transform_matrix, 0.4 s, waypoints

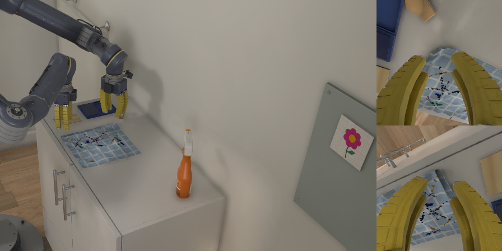R 433 21 871, 0 0 -100, -24 97 0, 39. L 579 164 870, 0 0 -100, 97 -25 0, 39. Camera 1129 -1434 1907, -13 83 -54, 97 21 9
right matrix: -0.971 -0.237 -0.005 0.433 -0.237 0.971 0.002 0.021 0.004 0.003 -1.000 0.871; gripper: 0.039
left matrix: 0.247 0.969 0.001 0.579 0.969 -0.247 -0.001 0.164 -0.001 0.001 -1.000 0.870; gripper: 0.039

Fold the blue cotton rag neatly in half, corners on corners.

right matrix: -0.760 -0.650 -0.002 0.435 -0.650 0.760 0.004 0.035 -0.001 0.004 -1.000 0.836; gripper: 0.042
left matrix: 0.651 0.759 0.000 0.560 0.759 -0.651 -0.002 0.159 -0.002 0.001 -1.000 0.836; gripper: 0.042
